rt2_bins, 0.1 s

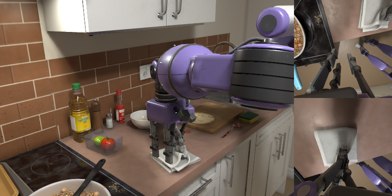R 443 -140 68, 0 -1 -100, -98 -21 0, 0. L 509 84 166, 0 0 -100, -71 -71 0, 30. Camera 551 791 562, 2 -95 -30, -100 -1 -4

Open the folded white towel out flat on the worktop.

0 138 127 129 128 128 97 255 128 128 128 128 128 128 196
